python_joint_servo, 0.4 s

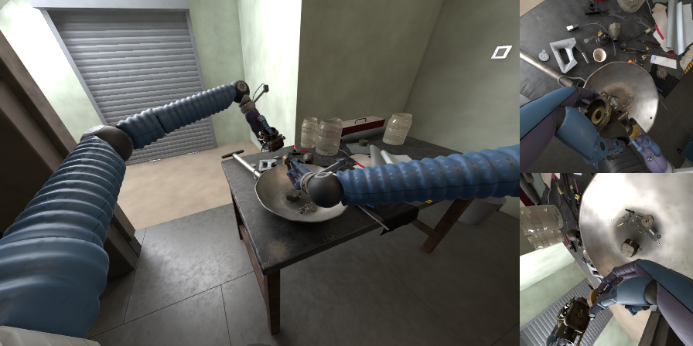R joints 112 22 -109 121 -164 54 85, 702 192 223, 66 70 26, 34 3 -94, 27, tips 15 22 144, 23 64 142, 6 64 142, -10 36 58. L joints 108 53 -89 82 126 -88 76, 764 286 277, -51 -77 -38, -48 -12 87, 76, tips 12 -10 142, 22 -102 142, 9 -101 141, -11 -96 138. Torso joints 235. Camera 147 42 536, 75 38 -54, 42 -91 -6
right.servo_j([1.951, 0.380, -1.904, 2.106, -2.855, 0.951, 1.477])
right.gripper.move(0.027)
right.move_thumb(0.015, 0.022, 0.144)
right.move_index(0.023, 0.064, 0.142)
right.move_middle(0.006, 0.064, 0.142)
right.move_ring(-0.010, 0.036, 0.058)
left.servo_j([1.883, 0.931, -1.546, 1.435, 2.205, -1.542, 1.319])
left.gripper.move(0.076)
left.move_thumb(0.012, -0.010, 0.142)
left.move_index(0.022, -0.102, 0.142)
left.move_middle(0.009, -0.101, 0.141)
left.move_ring(-0.011, -0.096, 0.138)
torso.move(0.235)

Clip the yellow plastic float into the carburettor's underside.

right.servo_j([1.611, 0.429, -1.574, 2.107, -2.864, 1.024, 1.087])
right.gripper.move(0.013)
right.move_thumb(0.016, 0.026, 0.144)
right.move_index(0.024, 0.061, 0.141)
right.move_middle(0.006, 0.061, 0.141)
right.move_ring(-0.009, 0.035, 0.059)
left.servo_j([1.881, 0.931, -1.547, 1.436, 2.204, -1.541, 1.318])
left.gripper.move(0.061)
left.move_thumb(0.017, -0.045, 0.137)
left.move_index(0.021, -0.066, 0.141)
left.move_middle(0.006, -0.083, 0.140)
left.move_ring(-0.011, -0.094, 0.138)
torso.move(0.238)
